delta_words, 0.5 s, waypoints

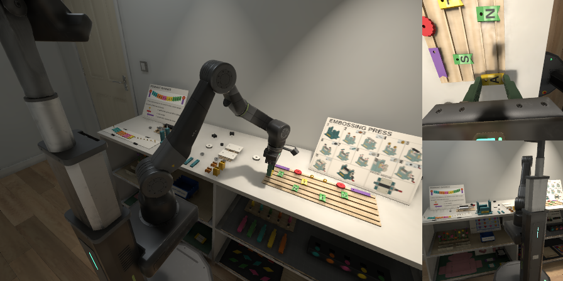R 300 588 752, 0 100 0, -51 0 -86, 45. Base. Camera 654, 1 49 87, 100 -1 0

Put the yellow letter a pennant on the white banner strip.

R left 136 up 50 away 120 tipaway 0 close 10 B500500500
